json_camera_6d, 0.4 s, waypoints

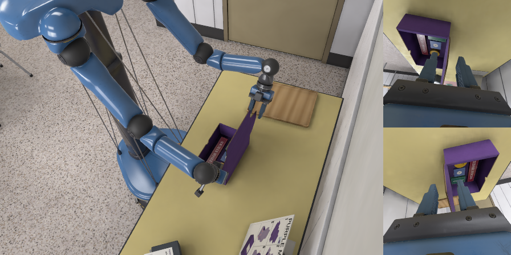R 116 186 1377, 32 13 94, -87 -36 35, 40. L 288 -64 1532, -19 85 49, 84 40 -37, 40. Base. Camera 2189, -11 -58 -81
{"right": {"position": [0.116, 0.186, 1.377], "rotation": [-0.384, 0.923, 0.009, -0.865, -0.363, 0.346], "gripper": 0.040}, "left": {"position": [0.288, -0.064, 1.532], "rotation": [0.507, -0.343, 0.791, 0.841, 0.398, -0.366], "gripper": 0.040}, "base": [0.000, 0.000, 0.000]}

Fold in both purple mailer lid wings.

{"right": {"position": [0.116, 0.186, 1.377], "rotation": [-0.384, 0.923, 0.009, -0.865, -0.363, 0.346], "gripper": 0.000}, "left": {"position": [0.288, -0.064, 1.532], "rotation": [0.507, -0.343, 0.791, 0.841, 0.398, -0.366], "gripper": 0.000}, "base": [0.000, 0.000, 0.000]}
